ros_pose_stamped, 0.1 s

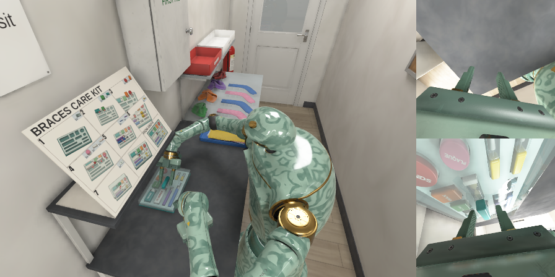R 552 -179 52, 20 62 -76, -95 32 1, 44. L 408 170 124, -2 -2 -100, -88 -47 2, 50. Base. Camera 400 583 887, -6 -80 -60, -100 7 0
right_pose: {position: {x: 0.5516, y: -0.1786, z: 0.0521}, orientation: {x: -0.546, y: 0.763, z: 0.207, w: 0.278}}
right_gripper: {position: 0.0444}
left_pose: {position: {x: 0.4082, y: 0.1697, z: 0.1240}, orientation: {x: 0.857, y: -0.515, z: -0.002, w: 0.011}}
left_gripper: {position: 0.0501}
base: {forward: 0.0000, left: 0.0000, turn_left: 0.000}

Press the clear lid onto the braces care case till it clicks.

right_pose: {position: {x: 0.5522, y: -0.1796, z: 0.0505}, orientation: {x: -0.546, y: 0.763, z: 0.207, w: 0.277}}
right_gripper: {position: 0.0447}
left_pose: {position: {x: 0.4089, y: 0.1695, z: 0.1237}, orientation: {x: 0.857, y: -0.515, z: -0.003, w: 0.011}}
base: {forward: 0.0001, left: 0.0001, turn_left: 0.000}
